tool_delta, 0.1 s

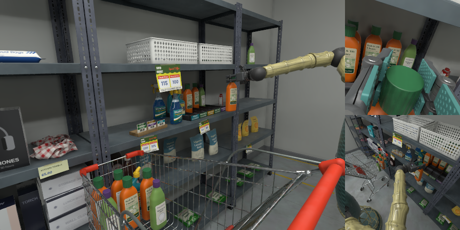R 416 48 1419, -47 12 87, 88 0 48, 39. Base. Camera 709, -1 21 98, 100 4 0

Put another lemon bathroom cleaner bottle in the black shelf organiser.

R505482560520505498490 B500500500
